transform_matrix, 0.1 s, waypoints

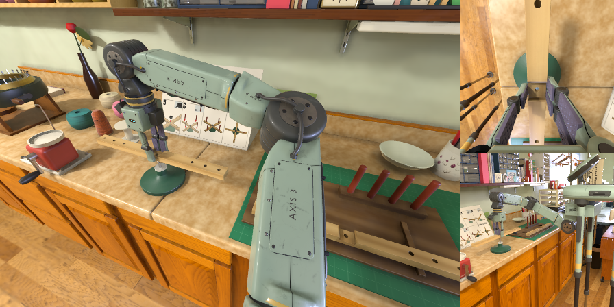R 569 401 113, 0 0 -100, 100 1 0, 32. Base. Camera 236 33 446, 74 30 -61, 38 -93 0
matrix: -0.011 1.000 0.004 0.569 1.000 0.011 0.002 0.401 0.002 0.004 -1.000 0.113; gripper: 0.032
base: 0.000 0.000 0.000

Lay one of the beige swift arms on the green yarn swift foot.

matrix: -0.005 1.000 -0.003 0.570 1.000 0.005 0.000 0.402 0.000 -0.003 -1.000 0.108; gripper: 0.024
